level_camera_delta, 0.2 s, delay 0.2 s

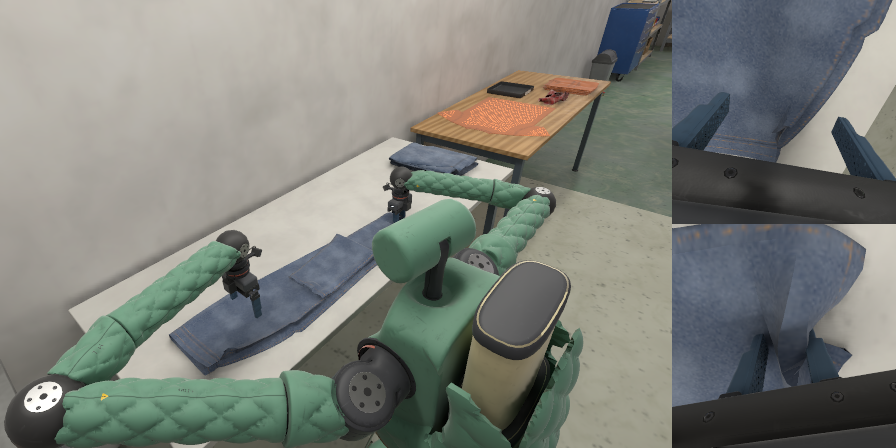R 222 940 1394, 1 100 0, 66 -1 75, 35. L -302 827 833, -1 100 0, 74 0 -67, 104. Base. Camera 955, -3 56 83, 100 5 0

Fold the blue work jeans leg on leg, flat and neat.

R495501494500500500486 L500500500
